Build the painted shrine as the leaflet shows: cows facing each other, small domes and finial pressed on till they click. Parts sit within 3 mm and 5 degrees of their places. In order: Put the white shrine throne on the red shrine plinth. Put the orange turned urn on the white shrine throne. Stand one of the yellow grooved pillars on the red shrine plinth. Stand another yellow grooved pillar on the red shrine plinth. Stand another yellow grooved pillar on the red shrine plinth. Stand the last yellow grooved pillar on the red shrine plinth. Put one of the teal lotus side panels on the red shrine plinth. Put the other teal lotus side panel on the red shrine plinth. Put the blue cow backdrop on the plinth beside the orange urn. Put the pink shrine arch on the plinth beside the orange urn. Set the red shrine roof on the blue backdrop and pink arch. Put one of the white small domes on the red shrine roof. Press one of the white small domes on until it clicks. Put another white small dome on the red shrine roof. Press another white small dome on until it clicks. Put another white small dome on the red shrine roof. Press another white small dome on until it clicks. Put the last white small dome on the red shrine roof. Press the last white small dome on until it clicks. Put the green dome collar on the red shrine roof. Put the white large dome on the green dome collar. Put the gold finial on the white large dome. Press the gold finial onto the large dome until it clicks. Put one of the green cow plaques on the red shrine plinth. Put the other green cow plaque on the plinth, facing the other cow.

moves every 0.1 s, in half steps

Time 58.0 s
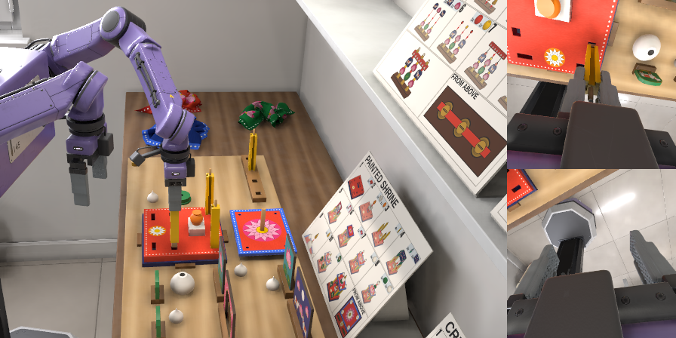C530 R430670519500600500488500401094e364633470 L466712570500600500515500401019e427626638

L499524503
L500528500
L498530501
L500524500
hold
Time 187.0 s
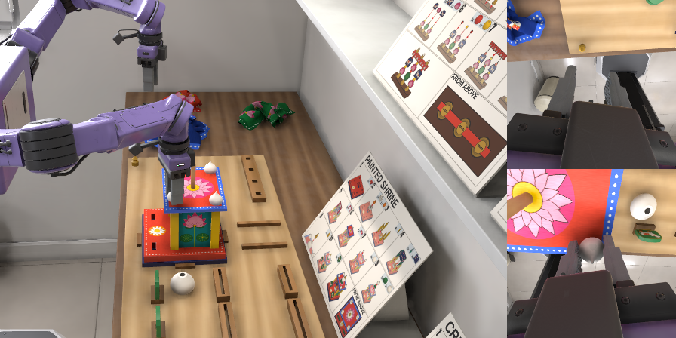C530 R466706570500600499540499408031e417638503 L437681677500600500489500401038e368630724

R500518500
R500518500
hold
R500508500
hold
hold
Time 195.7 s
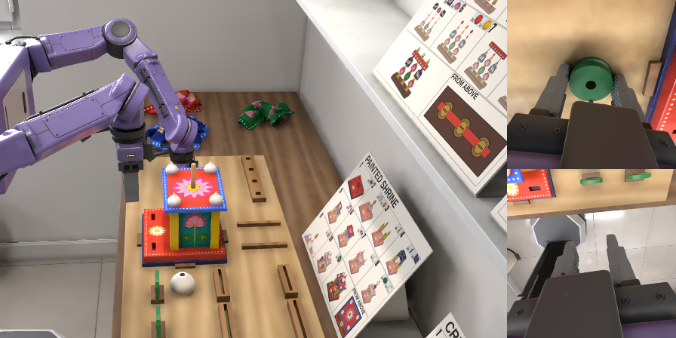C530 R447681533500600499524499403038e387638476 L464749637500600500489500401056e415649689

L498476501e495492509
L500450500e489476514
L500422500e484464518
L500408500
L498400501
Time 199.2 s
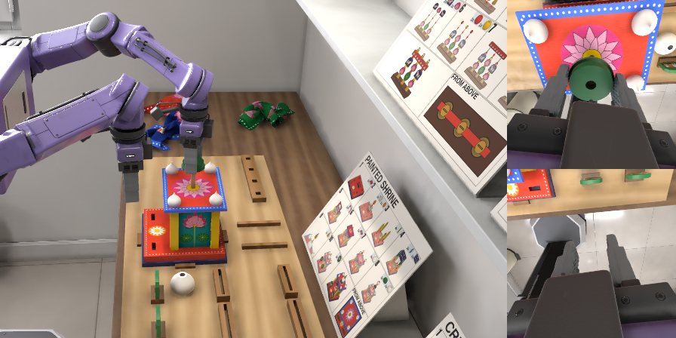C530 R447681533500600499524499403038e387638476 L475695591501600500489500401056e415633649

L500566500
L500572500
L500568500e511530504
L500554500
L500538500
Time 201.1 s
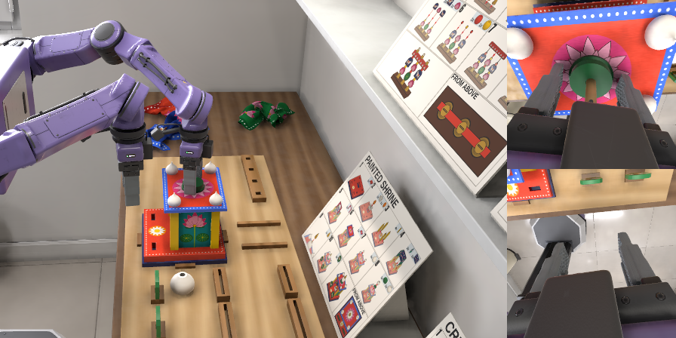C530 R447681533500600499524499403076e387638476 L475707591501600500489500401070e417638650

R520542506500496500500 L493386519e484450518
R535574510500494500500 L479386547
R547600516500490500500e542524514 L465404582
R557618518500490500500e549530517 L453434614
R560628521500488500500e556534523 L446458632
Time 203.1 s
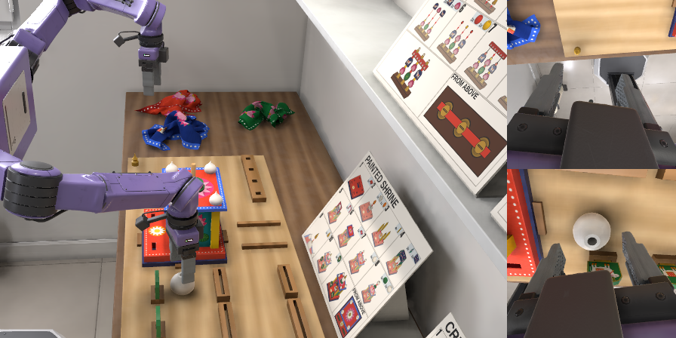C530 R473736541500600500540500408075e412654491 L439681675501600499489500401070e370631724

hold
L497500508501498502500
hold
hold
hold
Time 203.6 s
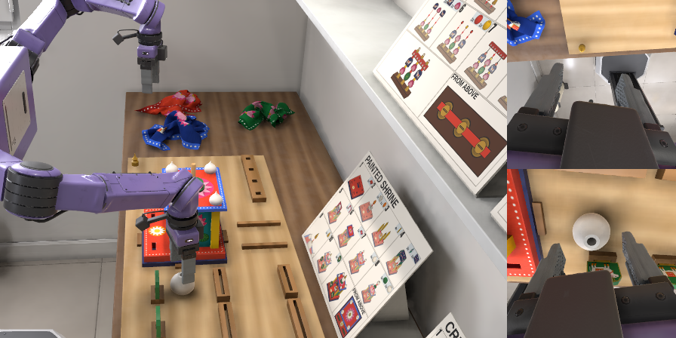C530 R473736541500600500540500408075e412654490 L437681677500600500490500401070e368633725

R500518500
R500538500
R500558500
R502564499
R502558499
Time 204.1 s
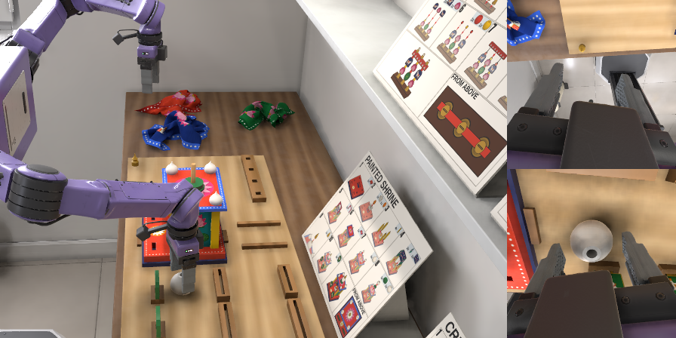C530 R474744541500600500540500408075e413656492 L437681677500600500490500401070e368633725

R500546500500500500500
hold
hold
hold
R500502500
hold
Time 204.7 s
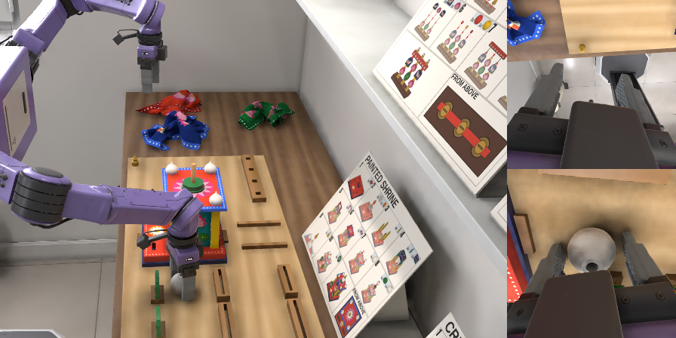C530 R474749541500600500540500408075e414658493 L437681677500600500490500401070e368633725

hold
R500500500500500500460
R500500500500500500460
R500500500500500500460
R500500500500500500490
R500500500500500500490
R500500500500500500490
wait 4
R500476500e495498494
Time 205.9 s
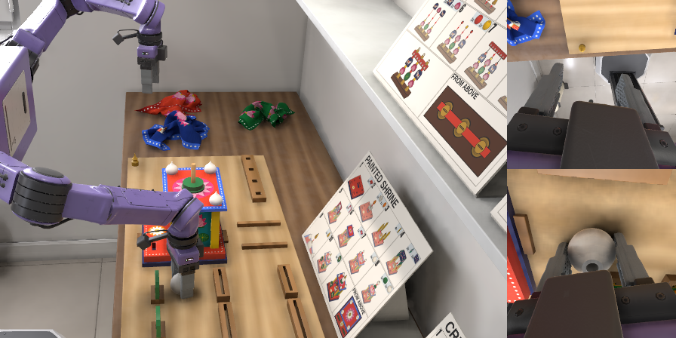C530 R474749541500600500540500408056e414658493 L437681677500600500490500401070e368633725

R500450500
R500422500
R500406500
R498398501
R498396501e484460490
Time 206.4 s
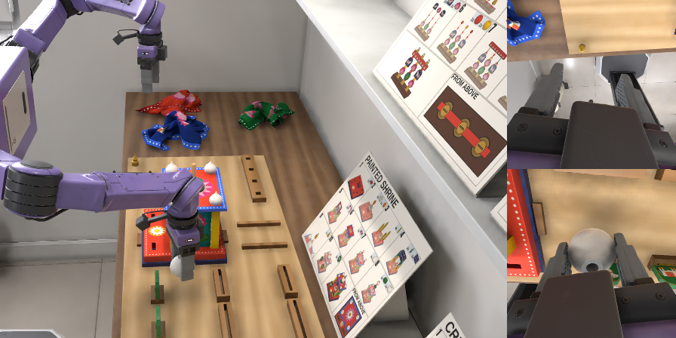C530 R474734541500600500540500408056e412653491 L437681677500600500490500401070e368633725

R500396500e485464491
R500396500e486464493
R501394506e491464500
R500392515
R501394537
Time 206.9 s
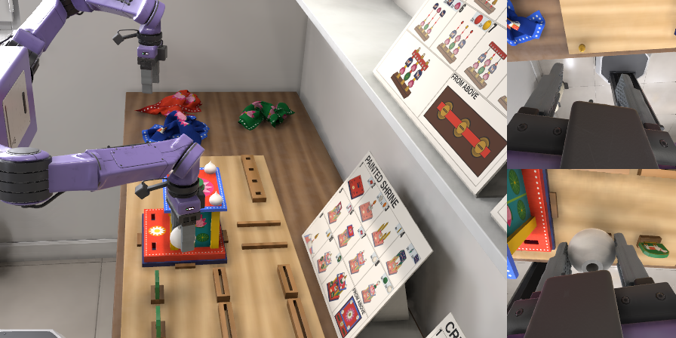C530 R474714542500600500540500408056e409646489 L437681677500600500490500401070e368633725

R501396561
R503406589
R505416612e537452571
R506426629e543458586
R505432638e544460597
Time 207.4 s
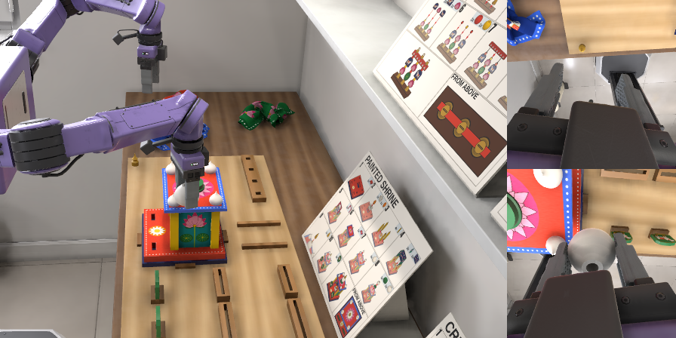C530 R474697560500600499540500408056e414636500 L437681677500600500490500401070e368633725

R505436643e541462605
R505440643e534466610
R504454634e529474608
R504470621e525486599
R503496589
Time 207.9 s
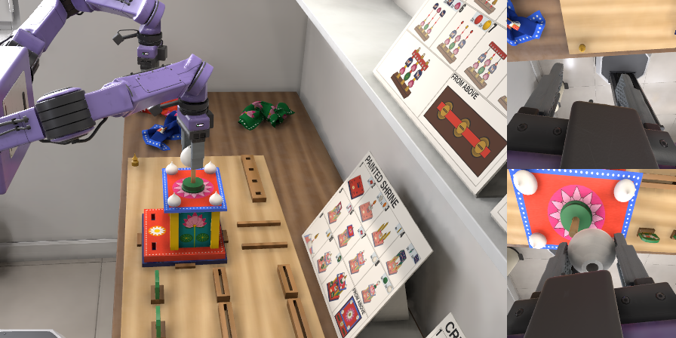C530 R475687586500600499540499408056e421630520 L437681677500600500490500401070e368633725

R502516554
R500522524
hold
hold
hold
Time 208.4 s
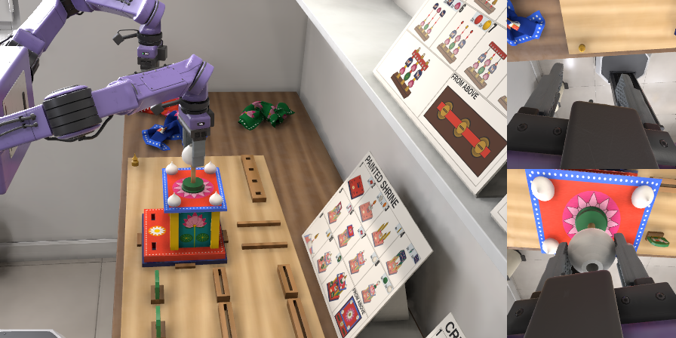C530 R475690591500600500540500408056e422631526 L437681677500600500490500401070e368633725

hold
R500504500499500498500
R502510499500500496500
R502516499
R501522497
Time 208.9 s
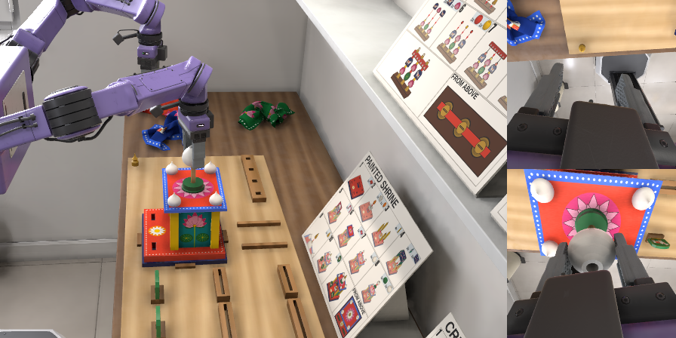C530 R475691591502600500540499408056e422631525 L437681677500600500490500401070e368633725

R499532498
R500542500
R500556500e509524496
R500562500e511530495
R500558500
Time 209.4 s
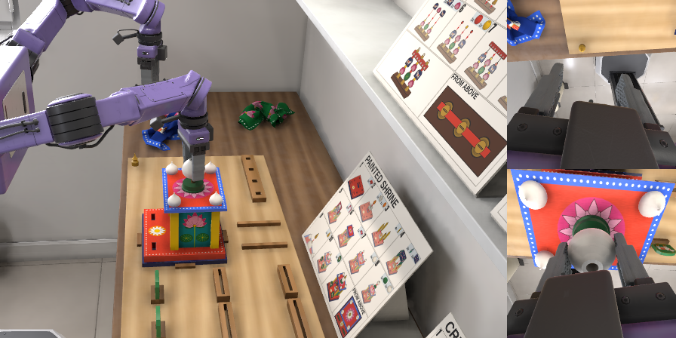C530 R475701591502600500540499408056e424635525 L437681677500600500490500401070e368633725

R500544500
R500526500
hold
hold
hold
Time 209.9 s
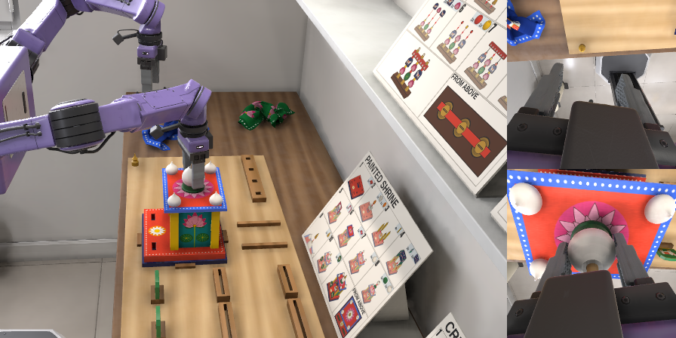C530 R475705591502600500540499408056e425637524 L437681677500600500490500401070e368633725

R500502500500500500514
hold
hold
hold
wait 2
R500474500 L495520502500498500470
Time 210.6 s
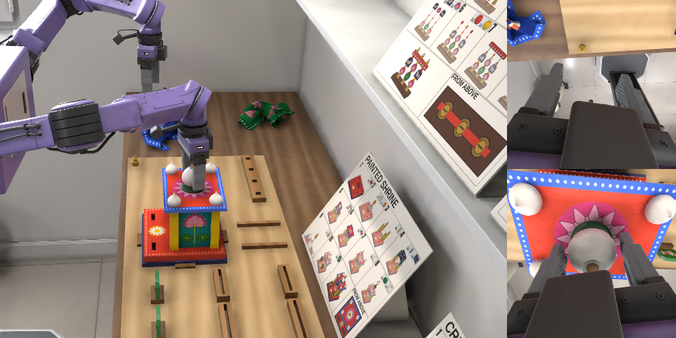C530 R475705591502600500540499408070e425637524 L437681677500600500490500401070e368633725

R498446496 L489544505500494500500
R490414483500502500500e481462482 L478578510500490500500
R481396463500504500500e470454463 L471602513500486500500
R463406429500506500500e459456429 L465618516500484500500
R449426398500508500500e447464401 L465628514500484500500
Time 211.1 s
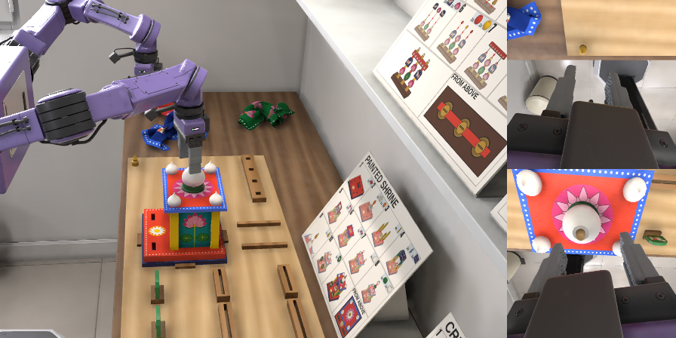C530 R473690585502600500538499408070e421631520 L433697680500600500497500400040e366640728

R437452375499510503500e436476382 L465630514500484500500
R432470364499512503500e427490377 L465632514500482500500
R430478360500512504500e421502378 L463632515500482500500
R429482361499512503500e413512381 L464630516500482500500
R429484361499512503500e407520386 L467620515500484500500
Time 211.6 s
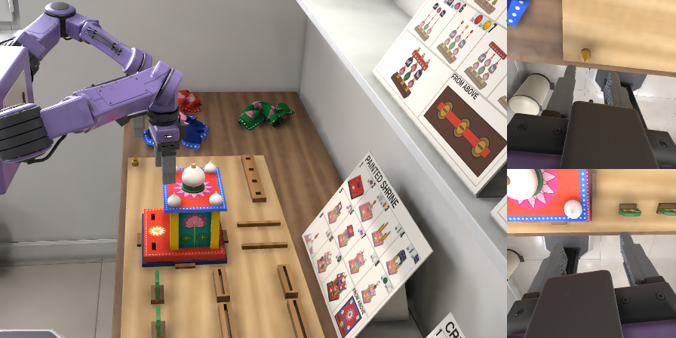C530 R460683559502600500531500405070e407629496 L427722683500600500509500400040e361652732

R429484361499512503500e404530394 L471604513500486500500
R433486370500510504500 L477580508502490499500
R441488384500510504500 L483558506
R453492410 L491534504501496497500
R466494434497506503500
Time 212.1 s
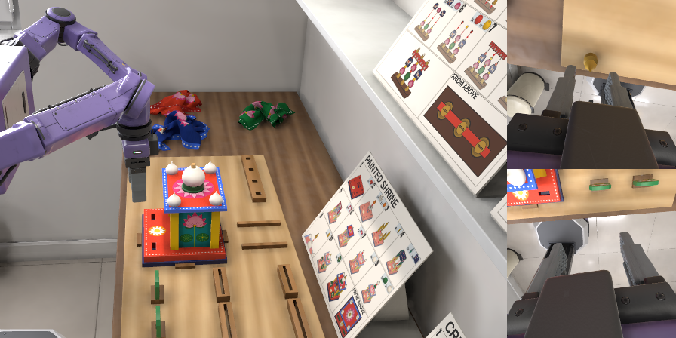C530 R449681536501600501525500403070e390635479 L423736684500600501515501401040e359656733

R478496462
hold
R496500491
L500500500
hold
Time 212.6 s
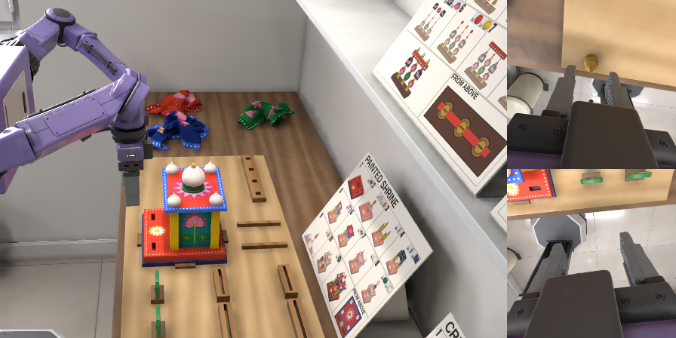C530 R447681533500600500524500403070e387637476 L423736684501600500515500401040e359657733

hold
L500518500
L501538502499500503500
L501556502
L501562502
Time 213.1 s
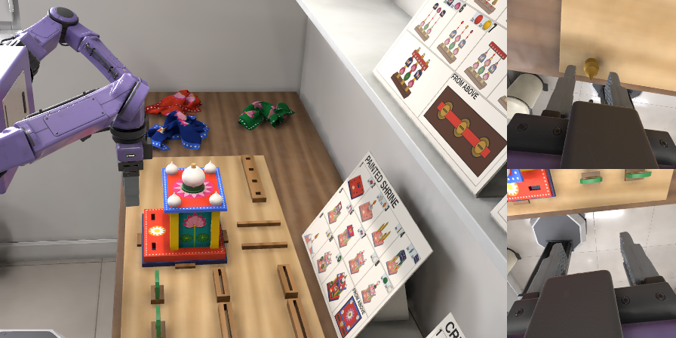C530 R447681533500600499524499403070e387637476 L423742684500600500515500401040e361656732

L501556502
L500544500
L500528500
hold
hold
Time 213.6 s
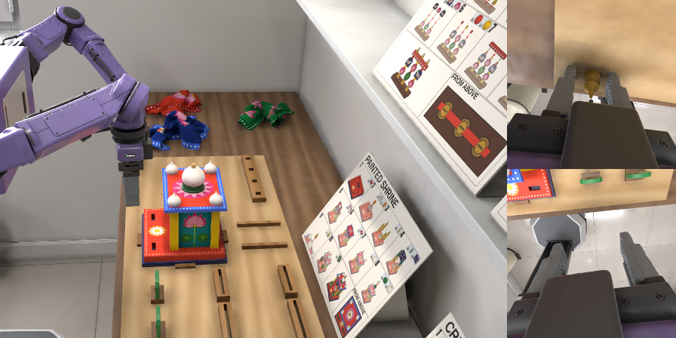C530 R447681533500600499524499403070e387637476 L423749684499600500515500401040e366655731

hold
hold
L500500500500500500460
hold
hold
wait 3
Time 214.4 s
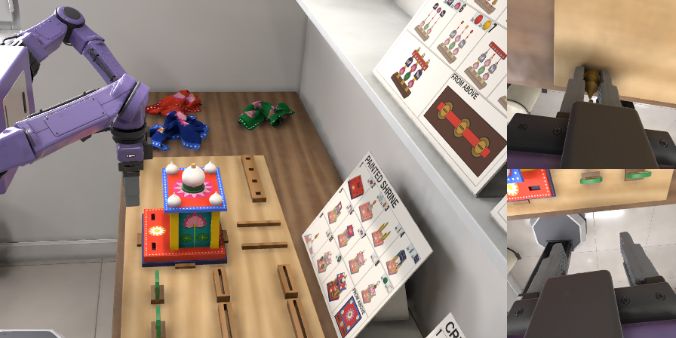C530 R447681533500600499524499403070e387637476 L423749684499600500515500401020e366655731

L501476497
L504454489e485498505
L516434468e509482496
L529426443e546460481
R500500500 L544426419e583438465
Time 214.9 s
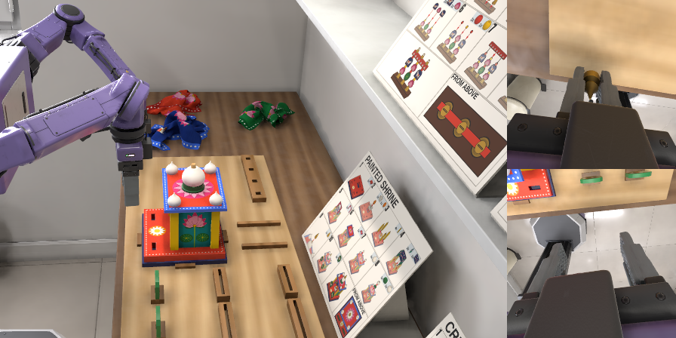C530 R447680533500600499524499403070e387637476 L426740680500600500515500401020e366653731

L554426401e600428450
L561428391e605426437
L561428387e601430428
L562428384e595436420
L561428382e588442414
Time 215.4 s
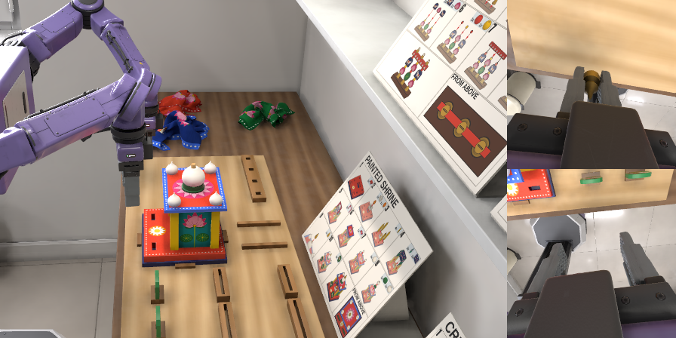C530 R447681533500600499524499403070e387637476 L437726659499600501515501401020e386639720

L563428382e581448411
L563430382e574454407
L563430382e566460404
L563430382e560464400
L562428384e553470399
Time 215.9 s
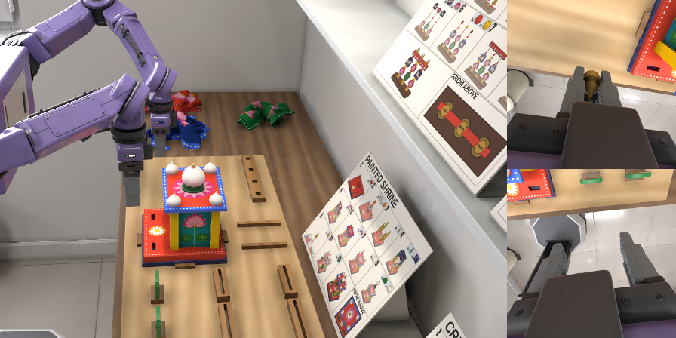C530 R447681533500600499524499403070e387637476 L450712637499600500515501401020e401630702

L561428382e549474395
L562428384e544480393
L563428382e539486388
L564428383e535492383
L563430382e531500379
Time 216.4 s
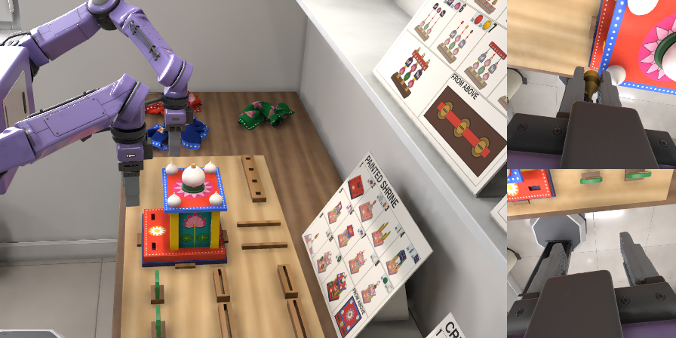C530 R447681533500600499524499403070e387637476 L462698615499600500515501401020e410626680

L562430384e526506374
L560434385e521516367
L557448393e516526370
L551466404e512538376
L539492430
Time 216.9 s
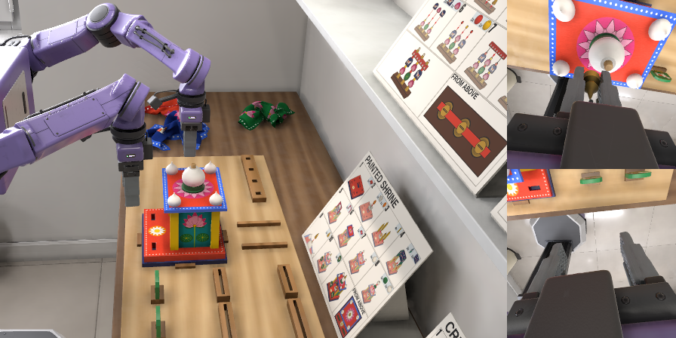C530 R447681533500600499524499403070e387637476 L473688594498600500515500401020e414629655

L523514459
L512520483
hold
L503506501
hold
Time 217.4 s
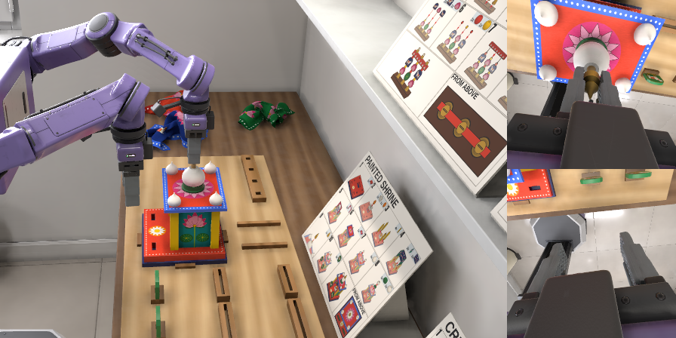C530 R447681533500600499524499403070e387637476 L475690591499600500515500401020e415633648

hold
hold
L500506500
L499510503
L499516503
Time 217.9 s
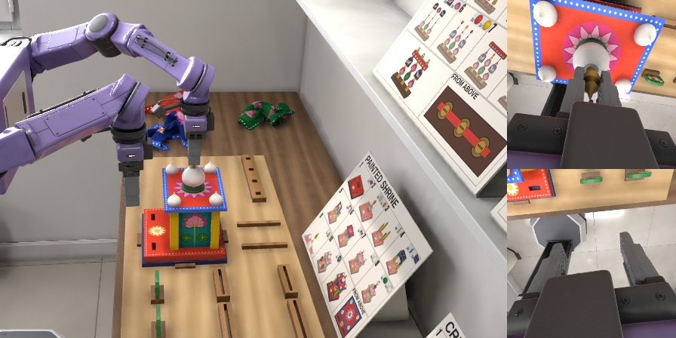C530 R447681533500600499524499403070e387637476 L475691590499600500515500401020e415634648

L499518503
L500518500
L500516500
L500512500
hold
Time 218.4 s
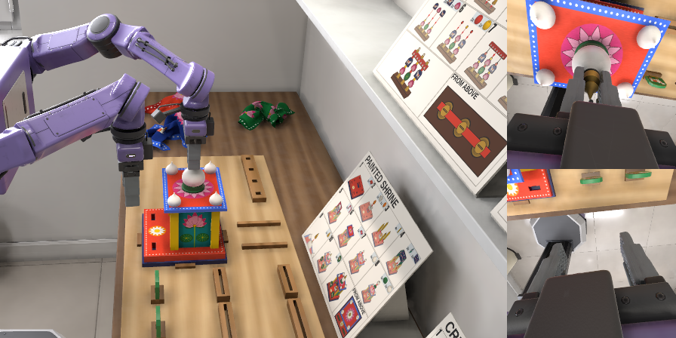C530 R447681533500600499524499403070e387637476 L475694591499600500515500401020e416634649

hold
hold
hold
L500500500502500499510
L500500500502500499509
hold
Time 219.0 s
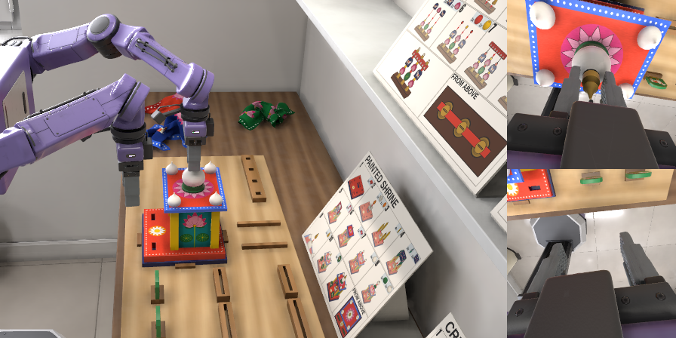C530 R447681533500600499524499403070e387637476 L475695590500600501515501401029e415634649

L500500500500500500500
L500490500
L500474500
L500462500
L498458501499500498500
L498466501
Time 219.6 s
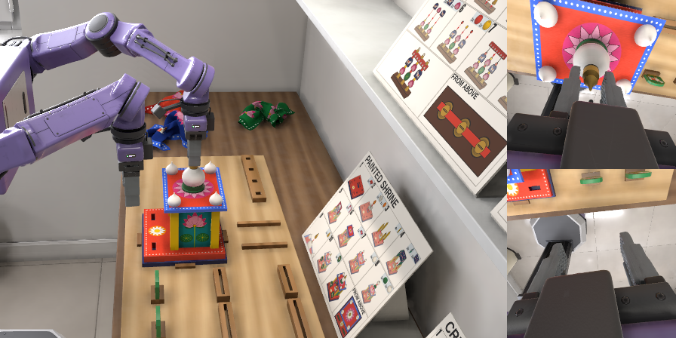C530 R447681533500600499524499403070e387637476 L475690590500600500515500401029e415633648

hold
hold
hold
hold
L500500500500500500483
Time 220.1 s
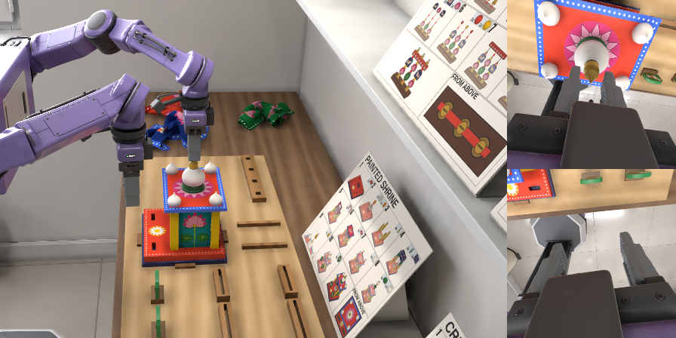C530 R447681533500600499524499403070e387637476 L475687591500600500515500401029e414632648

hold
hold
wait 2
L500506500
L500514500
L500520500
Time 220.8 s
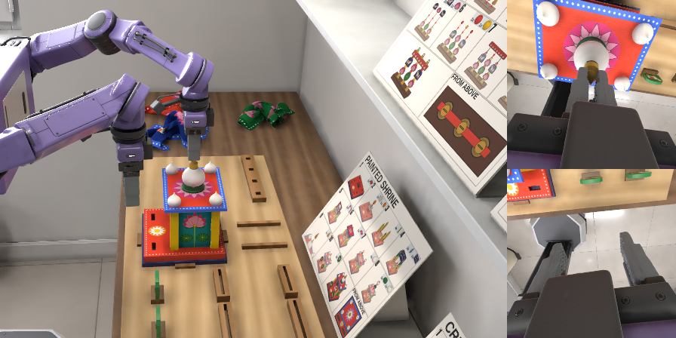C530 R447681533500600499524499403070e387637476 L475688590500600500515500401012e414632648

L500524500
L500526500500500500497
L500532500501500502508
Le507516506
L500530500
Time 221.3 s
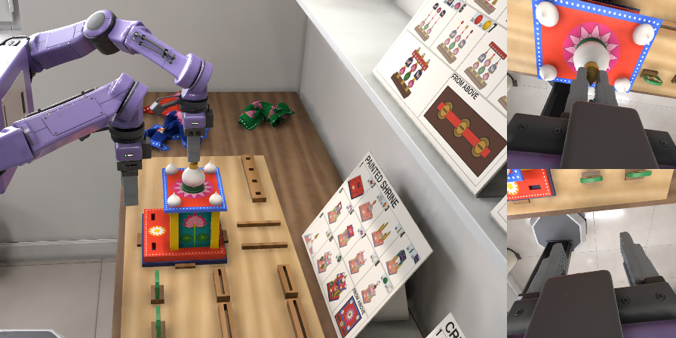C530 R446680533500600499524499403070e387637476 L475689591501600500515500401013e415632648

hold
hold
hold
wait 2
L500516500501500502515
L500504500
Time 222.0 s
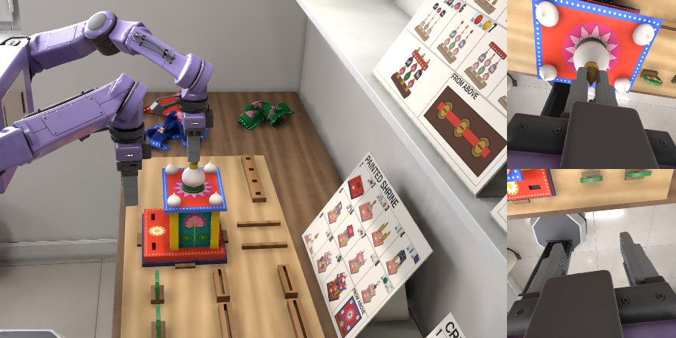C530 R446680533500600499524499403070e387637476 L475690591501600500515500401019e415633649

L502492499501500502500
L503470501
L497474499
hold
hold
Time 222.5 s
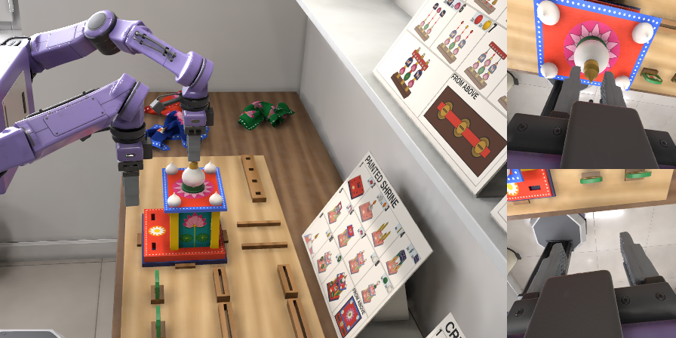C530 R447680533500600499524499403070e387637476 L475687590500600500515500401029e414632648

hold
hold
hold
R504520500502500495503 L498474501
R512546501503502488500 L497450508
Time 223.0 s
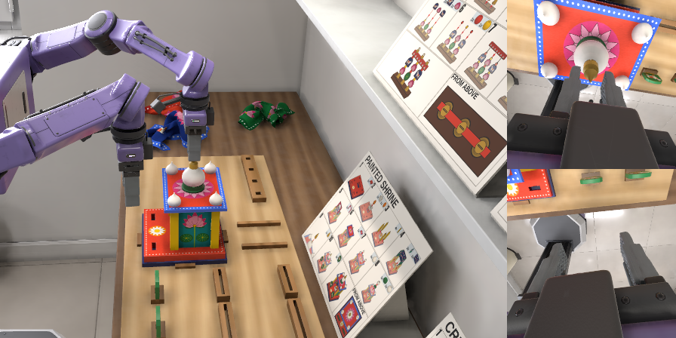C530 R447681533500600500524500403073e387637476 L475687590500600500515500401029e414632648

R522582501505504478500 L485432535500504500500
R530608499507506471500 L470434570500506500500e483448584
R536628501507508466500 L454452606500510500500e478442626
R538636502506508464500 L445474630500510500500e472452651
R539638504508508464500 L439492642501512502500e462464658
